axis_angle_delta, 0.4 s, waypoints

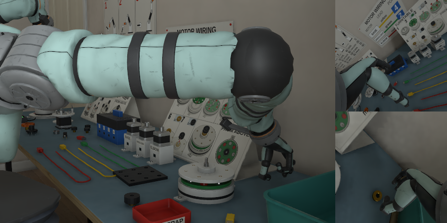R 554 -407 59, 0 0 -100, 93 -37 0, 23, tips 13 14 90, 13 64 92, 5 37 63. L 479 292 308, -1 0 -100, -100 0 1, 81, tips 13 10 103, 18 -89 104, 3 -90 105. Base. Camera -202 -724 339, 76 64 -16, 64 -76 0

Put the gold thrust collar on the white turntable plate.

right position: -0.1 0.0 -2.7; gripper: 2.4; thumb: 0.0 0.0 0.0; index: 0.0 0.0 0.0
left position: 0.0 0.0 0.0; rotation: -0.93 0.37 -0.03 0.1
